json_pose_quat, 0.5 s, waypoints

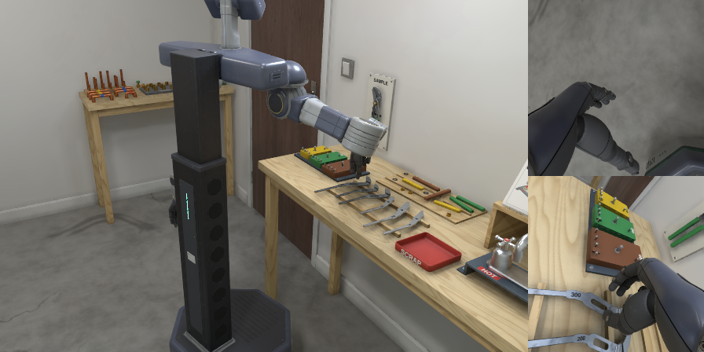R 392 -280 914, 0 1 -100, 65 76 1, 30, tips 15 24 124, 24 70 125, 6 70 125, -10 40 66, -21 40 60. L 107 467 496, -9 -47 -88, -15 -87 48, 96, tips 15 12 123, 21 -106 124, 4 -106 125, -13 -107 122, -28 -104 102. Base. Camera -948 -1185 1612, 63 66 -41, 72 -69 0
{"right": {"position": [0.392, -0.280, 0.914], "rotation": [0.002, -0.349, -0.937, -0.006], "gripper": 0.030, "thumb": [0.015, 0.024, 0.124], "index": [0.024, 0.070, 0.125], "middle": [0.006, 0.070, 0.125], "ring": [-0.010, 0.040, 0.066], "little": [-0.021, 0.040, 0.060]}, "left": {"position": [0.107, 0.467, 0.496], "rotation": [0.246, 0.966, -0.082, -0.025], "gripper": 0.096, "thumb": [0.015, 0.012, 0.123], "index": [0.021, -0.106, 0.124], "middle": [0.004, -0.106, 0.125], "ring": [-0.013, -0.107, 0.122], "little": [-0.028, -0.104, 0.102]}, "base": [0.000, 0.000, 0.000]}

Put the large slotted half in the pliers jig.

{"right": {"position": [0.385, -0.274, 0.874], "rotation": [-0.001, -0.345, -0.939, 0.002], "gripper": 0.031, "little": [-0.021, 0.040, 0.059]}, "left": {"position": [0.107, 0.468, 0.496]}}
